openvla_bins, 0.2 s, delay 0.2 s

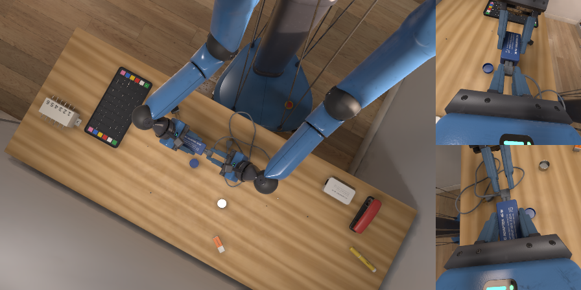R -84 0 1063, 61 37 70, -48 88 -5, 44. L -17 35 1058, -74 -35 57, 46 -89 5, 21. Base. Camera 1960, 0 -5 -100

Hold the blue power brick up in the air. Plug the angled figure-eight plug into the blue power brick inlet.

128 128 128 128 128 128 91 124 126 128 129 127 129 0 128 128 128
